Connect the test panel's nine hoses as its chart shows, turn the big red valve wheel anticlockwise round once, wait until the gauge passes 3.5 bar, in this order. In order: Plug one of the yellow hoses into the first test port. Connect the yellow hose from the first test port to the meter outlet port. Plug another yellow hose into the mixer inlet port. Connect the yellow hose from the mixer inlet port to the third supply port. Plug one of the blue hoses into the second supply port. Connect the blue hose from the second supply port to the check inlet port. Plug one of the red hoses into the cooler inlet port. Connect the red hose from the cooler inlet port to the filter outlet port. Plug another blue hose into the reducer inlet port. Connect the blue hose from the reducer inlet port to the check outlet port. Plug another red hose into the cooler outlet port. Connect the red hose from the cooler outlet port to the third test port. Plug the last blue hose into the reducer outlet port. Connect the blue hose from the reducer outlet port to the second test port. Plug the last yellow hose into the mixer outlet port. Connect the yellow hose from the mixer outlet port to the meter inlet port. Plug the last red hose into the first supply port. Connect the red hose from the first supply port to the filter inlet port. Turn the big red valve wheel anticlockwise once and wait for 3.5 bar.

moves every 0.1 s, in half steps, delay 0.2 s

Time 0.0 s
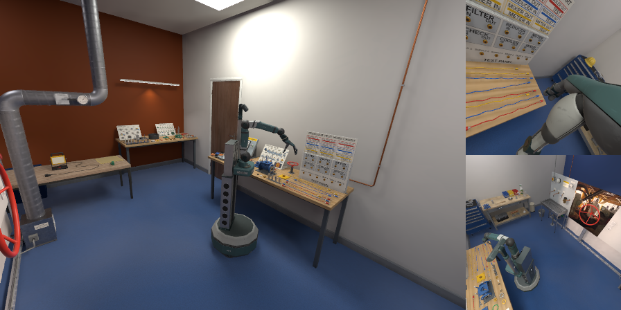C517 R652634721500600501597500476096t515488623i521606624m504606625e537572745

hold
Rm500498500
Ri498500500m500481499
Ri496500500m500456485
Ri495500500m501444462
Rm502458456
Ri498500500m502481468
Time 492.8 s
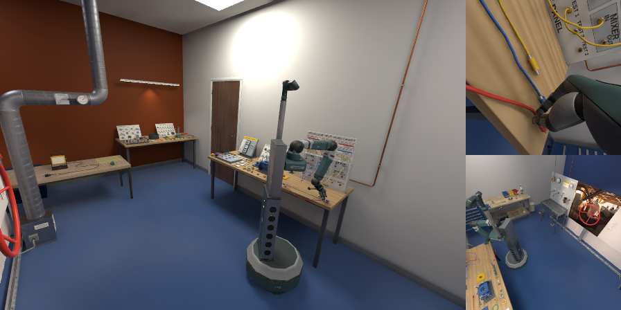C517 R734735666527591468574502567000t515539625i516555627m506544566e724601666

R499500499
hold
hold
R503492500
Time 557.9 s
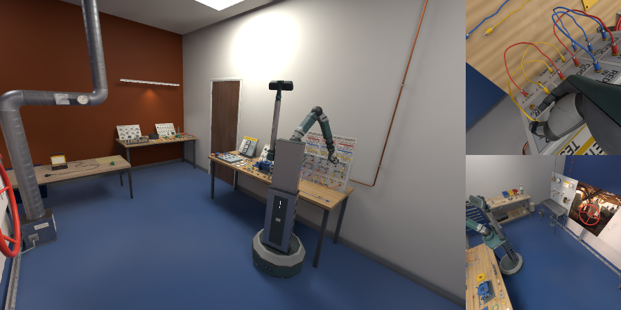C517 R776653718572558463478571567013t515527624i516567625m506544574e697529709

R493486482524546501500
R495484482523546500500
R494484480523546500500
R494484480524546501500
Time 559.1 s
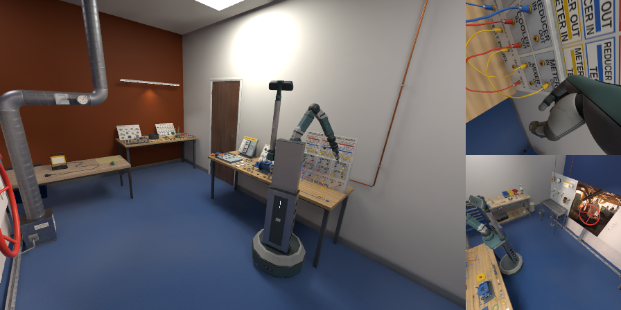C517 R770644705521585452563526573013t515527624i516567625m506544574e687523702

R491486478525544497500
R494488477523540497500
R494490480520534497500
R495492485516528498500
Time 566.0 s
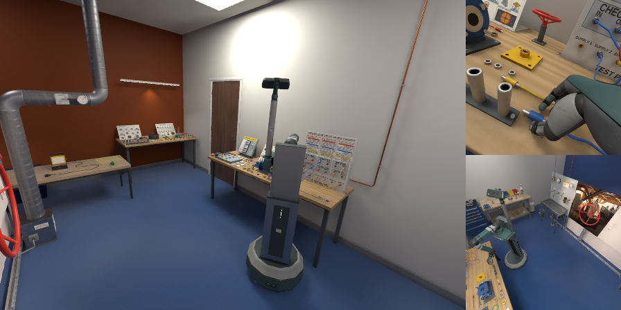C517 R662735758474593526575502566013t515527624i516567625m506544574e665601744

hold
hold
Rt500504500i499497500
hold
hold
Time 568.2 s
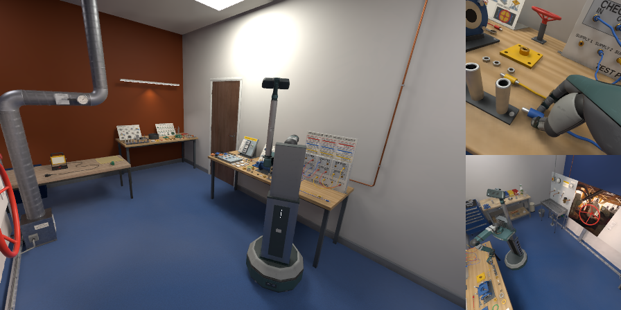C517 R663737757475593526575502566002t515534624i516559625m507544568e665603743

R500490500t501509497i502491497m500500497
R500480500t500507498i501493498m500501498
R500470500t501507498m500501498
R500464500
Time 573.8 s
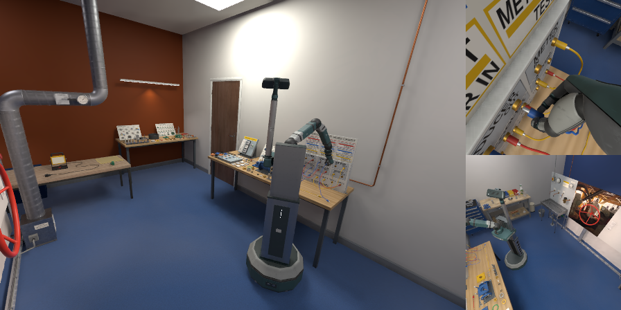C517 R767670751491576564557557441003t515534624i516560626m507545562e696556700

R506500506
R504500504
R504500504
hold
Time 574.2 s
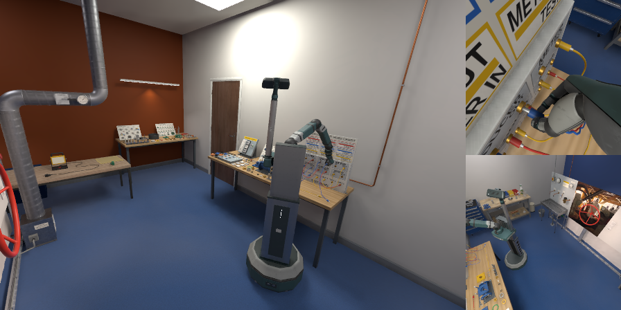C517 R769670753490576564557557441003t515534624i515560626m507545562e696557701

Rt502509497i502490496
Rt500506499i501494498
Rt500505499i501496499
Rt499498502i499503502m499499512
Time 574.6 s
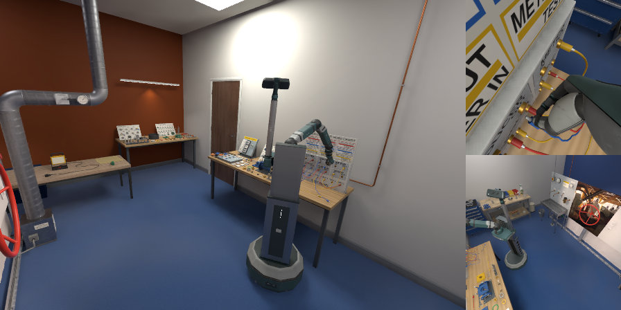C517 R769670753490576564557557441000t516540622i517553623m507545562e696558701

Rt499499502i499501502
Rt499500502
Rt500503501i501497501
Rt500503499i500497499
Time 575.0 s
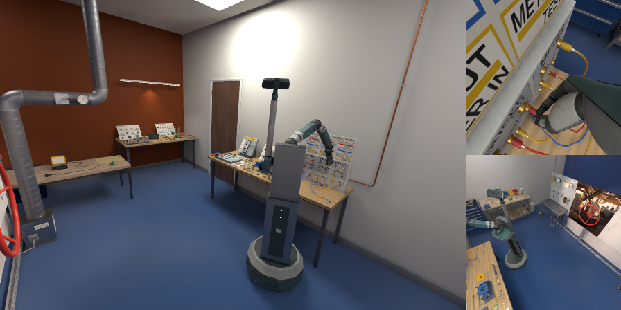C517 R769670753490576564557557441000t515539624i516555625m506543571e696558701

Rt501511496i502488496m500500498
Rt502516494i503483493m501500497
R491496492t501512496i502491496
R478492482t501499499i499507501m500500501
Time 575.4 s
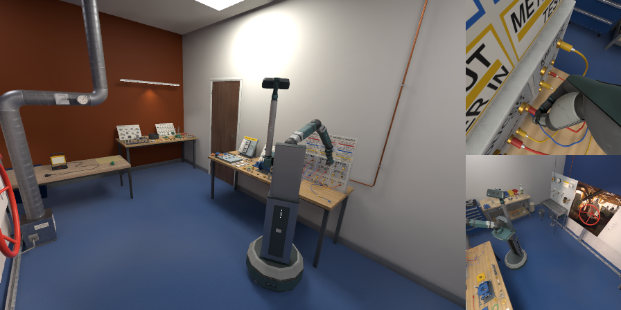C517 R769670753490576564557557441000t515540625i517551625m506544574e696558701

R464490468t500488500i498519502m500500503
R455488454t500484500i498516500
R455498437496488493500t500487500
R456516422490470487500t500494500i499504499
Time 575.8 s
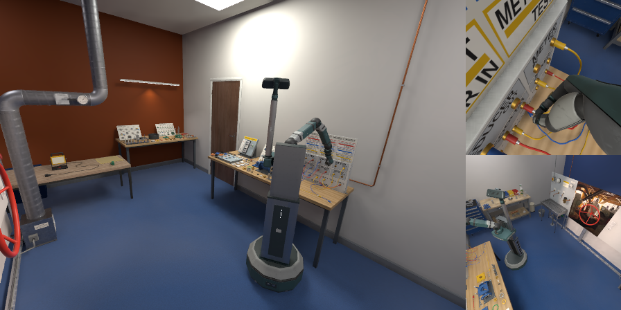C517 R765669749491576564557557441000t515539624i517556626m506544573e694553699

R466530414486458483500
R473536416483454480500
R476538416481454479500
R477538417478454479500
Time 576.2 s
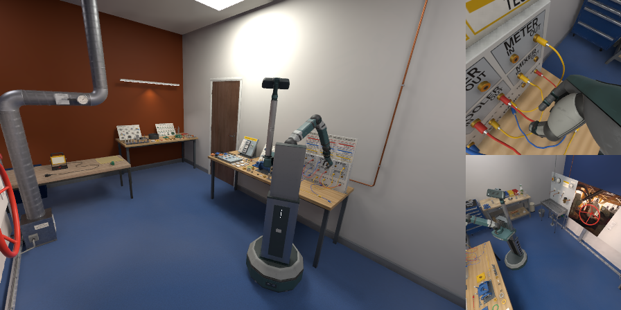C517 R756671733486581557572548450014t515526624i515567625m506544574e692546692

R477538417477454481500
R477538417476454479500
R475538417473454479500
R475540417471456481500t500501500
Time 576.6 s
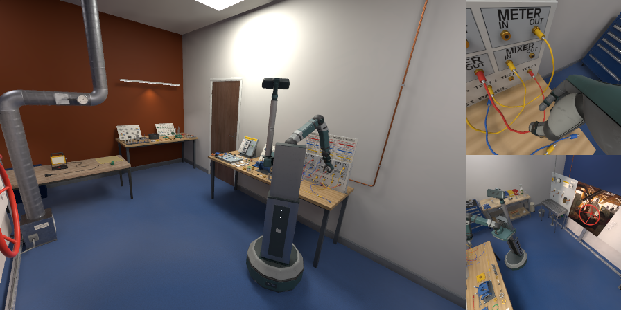C517 R751680714483591538592529474015t515526624i515567625m506544574e695546686

R475554420471458481500
R476570424470462482500
R479584430471466484500
R479592435471468486500
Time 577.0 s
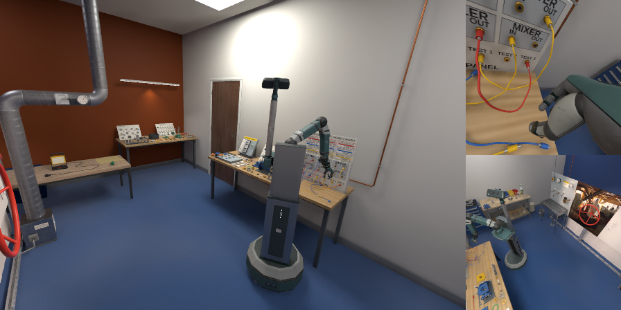C517 R745690695489599513599511502014t515527624i515567625m506544574e700551679

R482594444474474489500
R485592452479478490500
R490582468486486492500
R494570483493494496500
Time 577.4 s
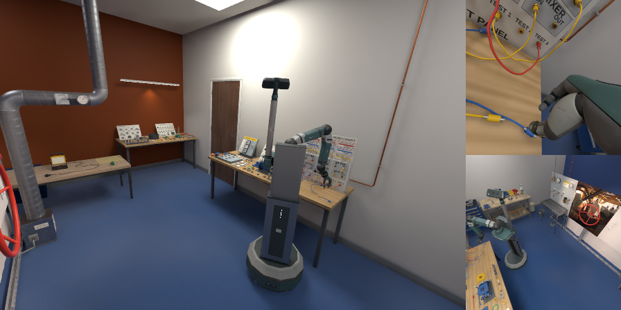C517 R741710681499600491597503524014t515527624i515567625m506544574e711568675

R497552494
R500534497
R500516500
hold
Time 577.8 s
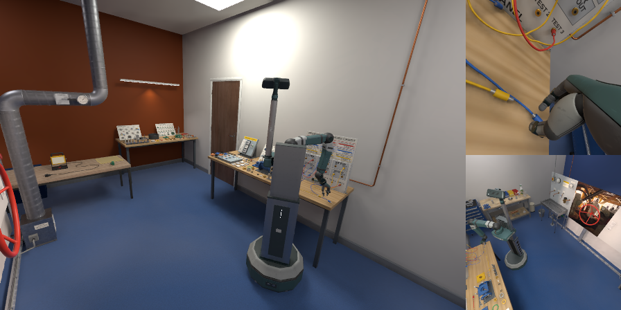C517 R740725676503599484595502531014t515527624i515567625m506544574e716584673

R500500500
hold
hold
R508504500
R518512498501502501500
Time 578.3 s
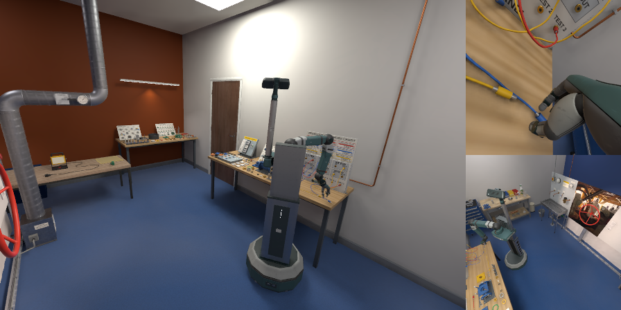C517 R740727676503599484595502531014t515527624i515567625m506544574e717586672

R527520498503506500500
R531524497503508500500
R525528497503506500500
R517528497
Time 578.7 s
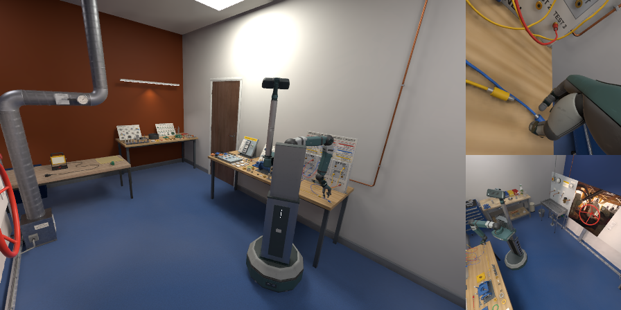C517 R744730676503599485596502529014t515527624i515567625m506544574e717589672

R507522498500502500500
R501516501
R500508500500500500500
hold
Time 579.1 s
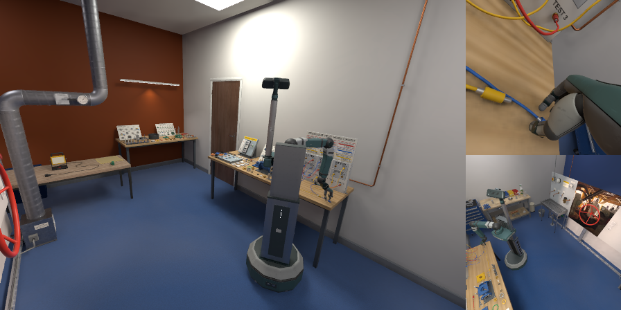C517 R748736675502599486597502526014t515527624i515567625m506544574e718594671

hold
Rt500504500i500498500
Rt500505500i500496500
Rt500505500
Rt500504500i500496500
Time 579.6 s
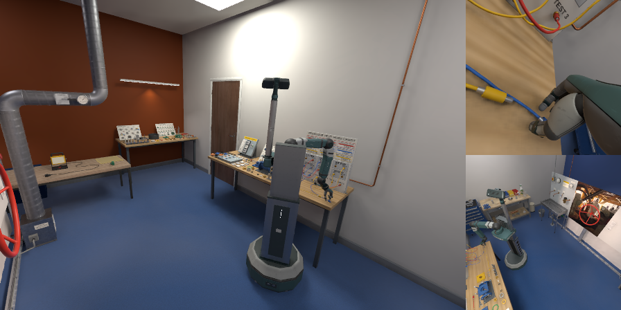C517 R748737675502599486597501526013t515528624i515567625m506544574e718595671

Rt500504500i501495500
Rt500504500
Rt500504500i501494500
R497504500t500504500i501494500
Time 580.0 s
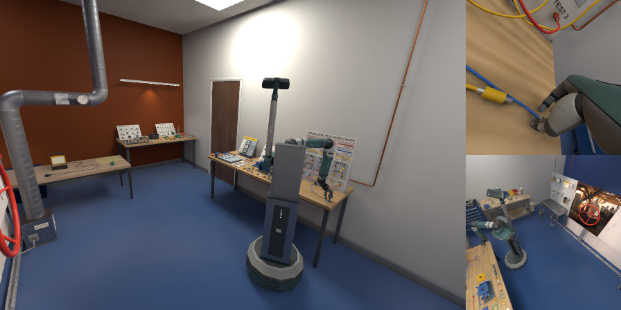C517 R748736675502599486597501526006t515533624i515564626m506544574e718595671

Rt499504500i500494500
R497504500t500505500i501493499
Rt500505500i501491499
Rt500502499i501493498
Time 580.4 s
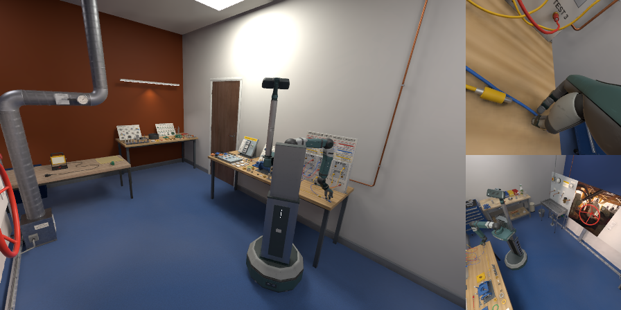C517 R748736676503599486597501526000t515538625i516560627m506544574e718595671

Rt501511496i502486495m500500498
Rt502520493i504478492m500500497
Rt502524491i504477490m500500497
Rm500500497
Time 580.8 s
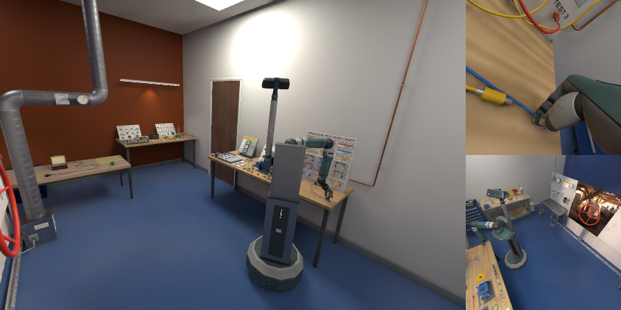C517 R748737676502599486597501526000t515538625i516554626m506544574e718595671

Rm500500497
Rt502523491m500500497
R499502501m500500497
R499498501m500500497
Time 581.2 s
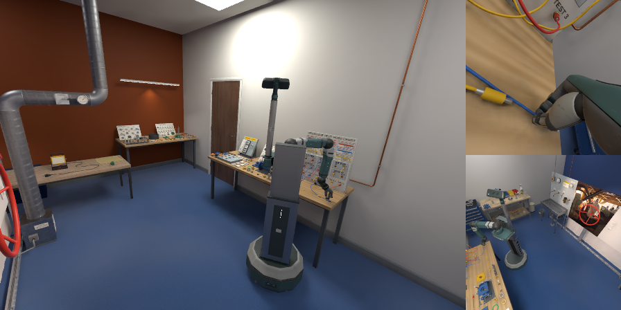C517 R748736675502599486597502526000t516540625i517555627m506544570e718595671

R500494500m500500497
R500484500t501518493i503480492m500500497
R500472500t500512496i501486495m500500497
R500464500t501509497i502489496m500501498
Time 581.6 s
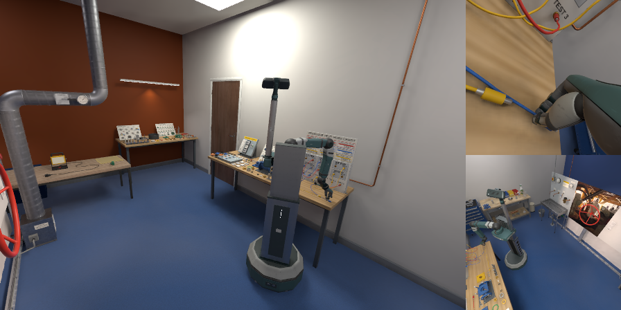C517 R748736675502599486597502526000t516540625i517555627m507544566e718595671

R500462500m500501500
R500474500m500500501
Rm500499502
hold
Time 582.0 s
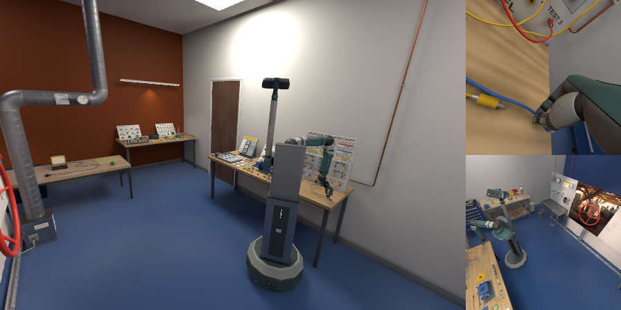C517 R748729675502599486597502526000t515541625i516557627m507545564e717588671

hold
hold
R497496500
R496492501
R494486506500498500500
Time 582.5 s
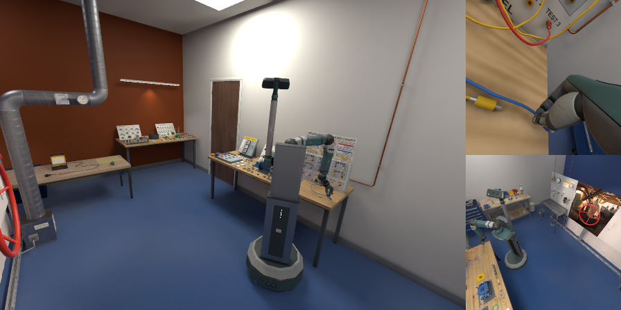C517 R748728675502599486597502526000t515541625i516557627m507544566e717586671

R490482507
R485474510500496500500
R483466514500494500500
R479460519500494500500
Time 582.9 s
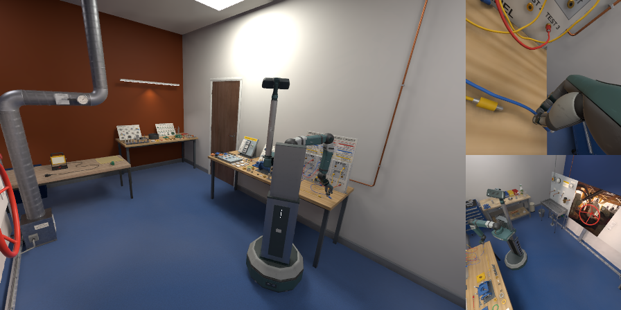C517 R746725676502599486596502527000t515541625i516557627m507544566e716584672

R476452522500494500500
R474444525500492500500t501510497i502486496
R472436529499492501500t501511497i502485496m500501499
R472430534500490503500t501512496i503484495
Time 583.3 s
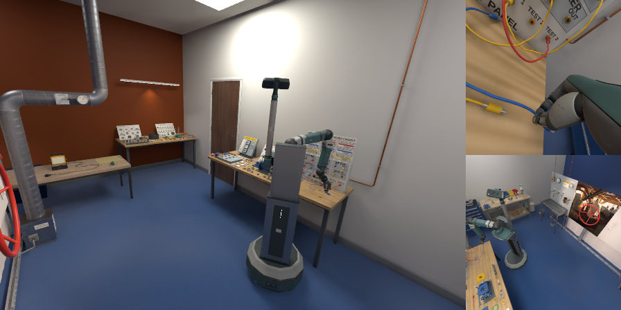C517 R742716680503599486595501531000t515541625i516557627m507544566e713575675

R471422539500490503500t501510497i502489496
R471416542501488501500m500499501
R473414546501488501500m500499503
R477412550501488504500
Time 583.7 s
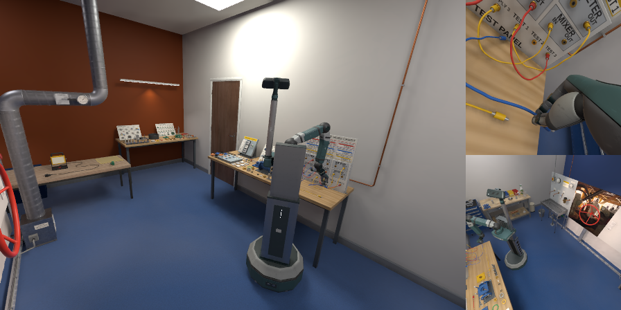C517 R736701687503599486592502538000t516539625i517554626m507545565e706559679

R481410551501488504500m500500503
R488410553503490503500
R495412557503490503500
R504414559503490503500
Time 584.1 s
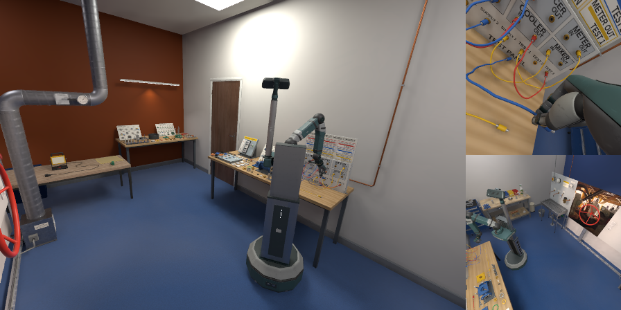C517 R731681697503599487589503546000t515539625i516554626m507544568e690541682

R511416561503492503500
R517416561504494504500
R521416559503494503500
R526416559504496501500
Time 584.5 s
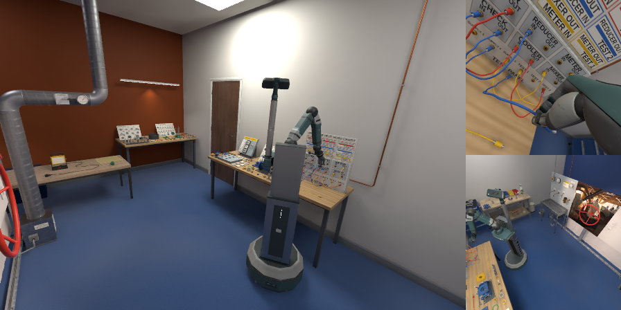C517 R731662709502599489585504552000t515539625i516554626m507544569e674528682

R529418556504496501500m500500499
R532416550m500500498
R533414546504500501500
R530414540
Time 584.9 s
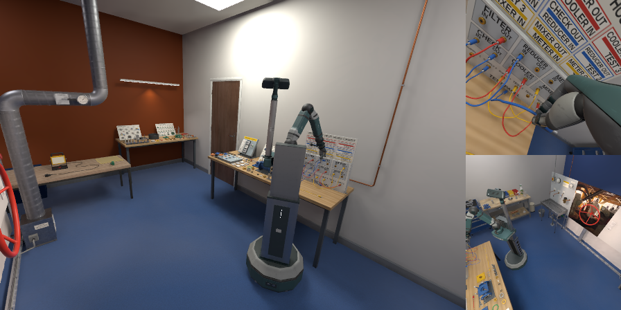C517 R737644721501600492583504555000t515539625i516554626m507544569e663523680

R527412535503502503500m500500499
R522410526503502503500t501512496i502488496m500500499
R514414517503504503500t501513496i502487496m500501498
R503418506501504504500m500501497
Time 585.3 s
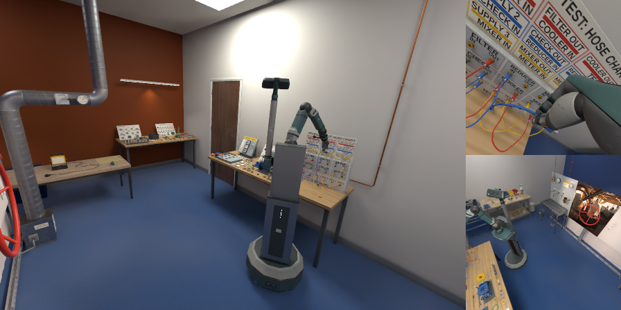C517 R743625730500600494583504555000t515539625i516554626m507544567e658521679

R491424494500504506500
R481428485499504507500t501515495i502485495m500500498
R470436476499506510500t501517494i503483494
R457444475497504511500t501518493i503482493
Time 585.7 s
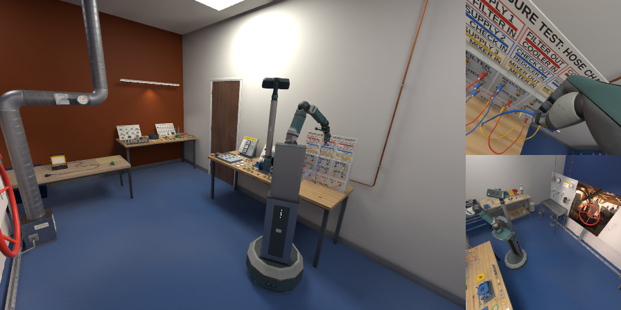C517 R744607732497600495585505553000t515539625i516554626m507545564e652519675

R449454478496502510500t502519493i504481493
R439464483496498510500t502520493i504479492
R432472487495496511500t502521492i504478491
R423484493493494513500i504477490
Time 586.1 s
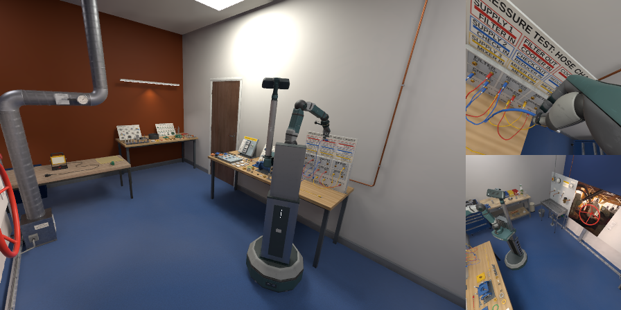C517 R733593726489599493586513550000t515540625i516555627m507545563e640516669

R419492500495490511500t502523491i504475490
R420498508495488511500
R418502516493484510500i503475489
R423506523494482509500
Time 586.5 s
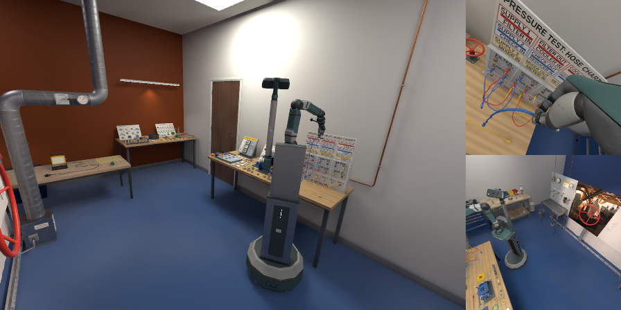C517 R719590724483598489582520553000t516541625i518556627m507545563e633516664

R427508530494482509500
R436508535496482507500
R443506539496480504500
R450506538497482503500
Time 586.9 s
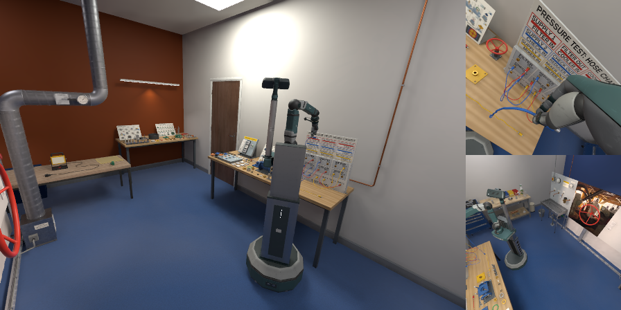C517 R702590727479596482573528562000t515541625i516556627m507545563e628516660

R457506533497486503500
R464504529497488503500
R472502523499490501500
R480502517499494501500
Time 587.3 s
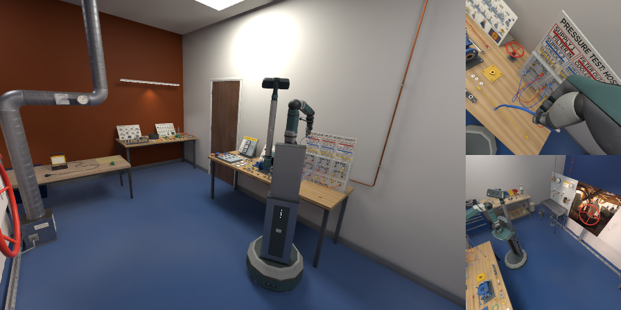C517 R692592734479595477564531570000t515541625i516556627m507545563e628516659

R486502512t502516494i504480493
R493500507501498501500t501511496i503485495
R496500504
hold
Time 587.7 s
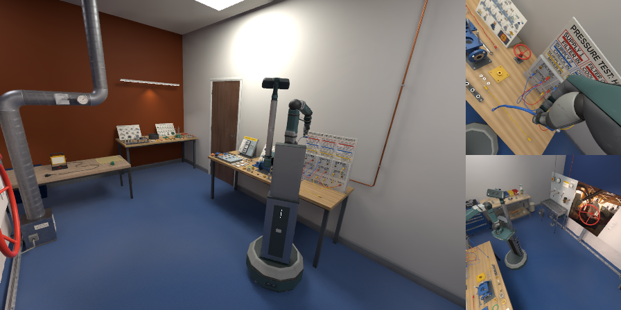C517 R688592737479595475560533573000t517541625i518556627m507545563e629516660

hold
hold
Ri501485495
R500500500500500500500
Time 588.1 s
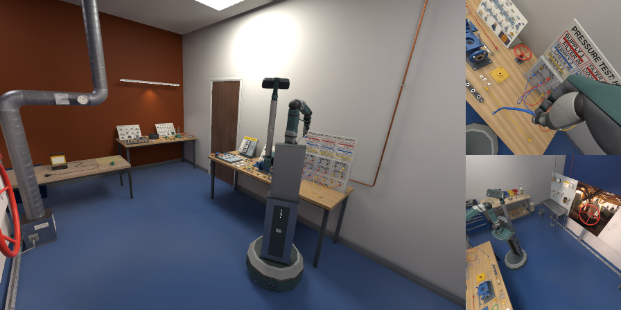C517 R687592738480595475559532574000t516540625i517556627m507545563e629516660

hold
hold
hold
hold
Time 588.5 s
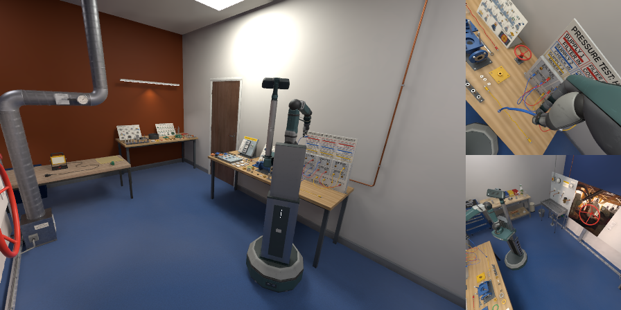C517 R687592738480595475559532574000t515540625i516556627m507545563e629516660

hold
hold
hold
hold
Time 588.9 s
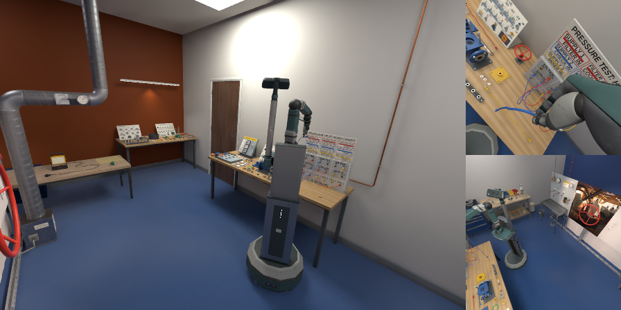C517 R687592738480595475559532574000t515540625i516556627m507545563e629516660

hold
hold
hold
hold
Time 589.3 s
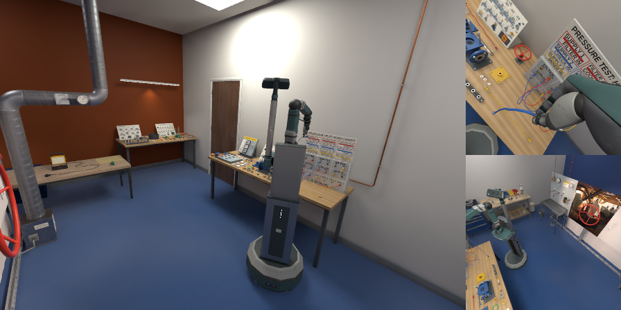C517 R687592738480595475559532574000t515540625i516556627m507545563e629516660

hold
hold
hold
hold
